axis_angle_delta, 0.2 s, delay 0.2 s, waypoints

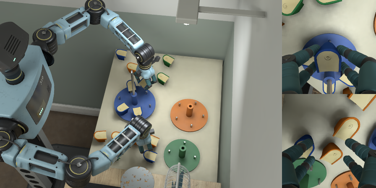R 513 6 88, -1 17 -99, -42 89 16, 56, tips 18 -36 131, 19 36 131, -19 36 131, -19 -36 131. L 478 303 122, 0 0 -100, 79 -62 0, 27, tips 18 20 130, 19 -23 131, -19 -27 131, -19 26 131. Base. Camera 671 -664 1537, -12 53 -84, 99 16 -4

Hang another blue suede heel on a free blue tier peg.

right position: 3.5 -4.4 -0.6; rotation: 0.09 -0.13 -0.99 32.6; gripper: 5.7; thumb: 0.0 -0.1 0.0; index: 0.0 0.0 0.0; middle: 0.0 0.0 0.0; ring: 0.0 0.0 0.0
left position: -0.1 0.0 0.0; rotation: -0.30 -0.10 0.95 0.4; gripper: 1.1; thumb: 0.0 -1.8 -0.6; index: 0.0 3.2 -1.5; middle: 0.0 3.5 -1.5; ring: 0.0 -3.4 -1.5
base: 0.0 0.0 0.0
